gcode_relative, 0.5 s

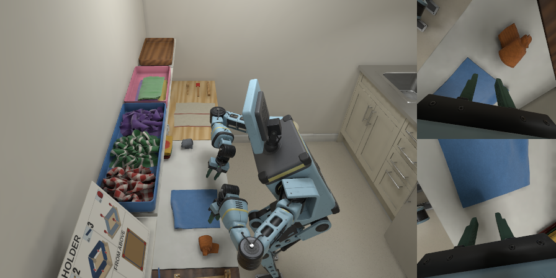R 420 -110 91, 39 0 -92, 92 -3 39, 39. L 426 188 93, 32 0 -95, 79 55 27, 38. Base. Camera 520 1128 1348, -5 -78 -62, -100 5 2

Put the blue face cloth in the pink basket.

T1 G91 G1 X14.3 Y4.5 Z3.1 A0.2 B3.4 C0.5 S38.9
T2 G91 G1 X14.0 Y-2.9 Z7.8 A-4.6 B3.6 C17.5 S38.5
